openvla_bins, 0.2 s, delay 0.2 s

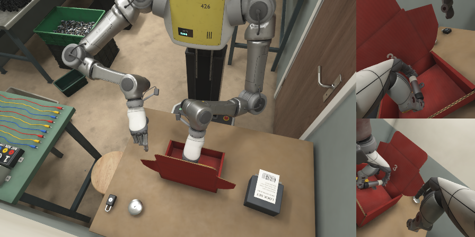R -128 91 895, 10 72 68, 8 68 -73, 40, tips 12 12 134, 16 89 135, 7 47 80, -11 44 71. L 50 177 936, 8 53 85, 28 -83 49, 66, tips 13 -14 134, 25 -97 138, 7 -95 135, -11 -47 60. Base. Camera 1808, -7 -53 -84

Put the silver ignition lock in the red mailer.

128 128 128 128 128 128 99 128 128 128 128 128 128 128 128 128 128 128 128 129 134 137 128 128 128 127 128 129 128 128 128 128 128 128 128 128 128 128 128 128 128
